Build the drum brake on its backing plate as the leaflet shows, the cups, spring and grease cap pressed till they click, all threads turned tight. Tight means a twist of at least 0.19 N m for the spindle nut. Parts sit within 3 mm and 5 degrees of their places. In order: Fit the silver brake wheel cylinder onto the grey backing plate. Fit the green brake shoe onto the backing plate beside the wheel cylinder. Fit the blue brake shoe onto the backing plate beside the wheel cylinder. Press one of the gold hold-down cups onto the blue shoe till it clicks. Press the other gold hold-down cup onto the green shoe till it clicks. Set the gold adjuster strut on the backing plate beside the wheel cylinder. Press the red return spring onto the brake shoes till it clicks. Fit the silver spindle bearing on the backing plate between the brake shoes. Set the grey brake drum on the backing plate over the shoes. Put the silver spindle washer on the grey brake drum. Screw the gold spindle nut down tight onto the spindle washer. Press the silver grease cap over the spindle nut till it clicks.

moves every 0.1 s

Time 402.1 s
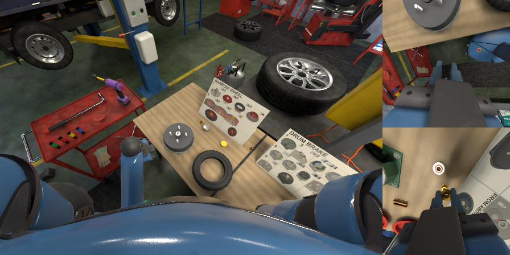C558 R643709259499600497515503599023e567655247 L444674317502597526534524409023e443655231

R470496526500489502500
R469497527500488502500
R468497528500487502500
R468497528500488501500
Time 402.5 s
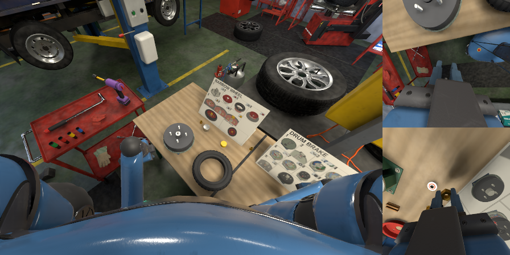C558 R629707271498600496496504600023e557656247 L444674317502597526534524409023e443655231

R470497526501489501500
R473497524501489502500
R473497524500489502500
R473496524500490501500
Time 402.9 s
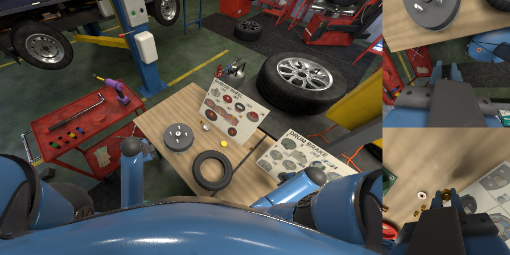C558 R617706282497600495480504598023e551656245 L444674317502597526534523409023e443655231

R471496525501489502500
R470496525501489502500
R471496523501489501500
R472496522502490501500
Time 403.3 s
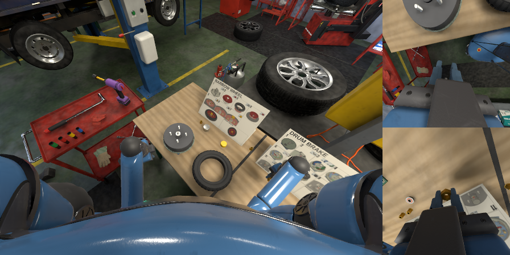C558 R604704293496600495463503593023e548656242 L444674317502597526534523409023e443655231

R470494523502489502500
R465493525502488502500
R461492528502487501500
R458491529503486501500
